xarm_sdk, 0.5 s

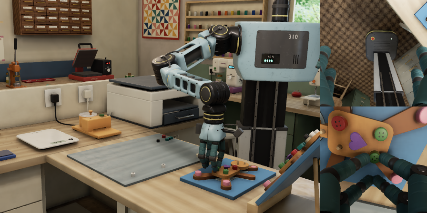R 495 -289 48, 0 0 -100, 90 -45 0, 10, tips 18 -12 130, 19 15 131, -19 5 130, -19 -7 130. L 396 113 349, 0 0 -100, 0 -100 0, 112, tips 19 66 131, 19 -66 131, -19 -66 131, -19 66 131. Base. Camera 1587 -415 455, -98 -3 -21, -3 100 2
right.set_servo_cartesian([495.1, -288.9, 48.3, -179.9, -0.2, 63.6])
right.set_gripper_position(77)
right.move_thumb(18.4, -11.7, 130.3)
right.move_index(18.6, 14.6, 130.7)
right.move_middle(-18.6, 4.7, 130.1)
right.move_ring(-18.6, -6.8, 130.3)
left.set_servo_cartesian([396.0, 112.6, 348.9, 180.0, 0.1, 0.1])
left.set_gripper_position(850)
left.move_thumb(18.6, 66.1, 131.0)
left.move_index(18.6, -66.1, 131.0)
left.move_middle(-18.6, -66.1, 131.0)
left.move_ring(-18.6, 66.2, 131.0)
base.move(0.0, 0.0, 0.0)

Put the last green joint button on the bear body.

right.set_servo_cartesian([495.2, -289.0, 48.0, -179.8, -0.2, 63.5])
right.set_gripper_position(131)
right.move_thumb(18.4, -16.1, 130.5)
right.move_index(18.6, 19.4, 130.8)
right.move_middle(-18.6, 9.1, 130.4)
right.move_ring(-18.6, -11.7, 130.6)
left.set_servo_cartesian([396.1, 112.5, 348.8, 180.0, 0.1, 0.1])
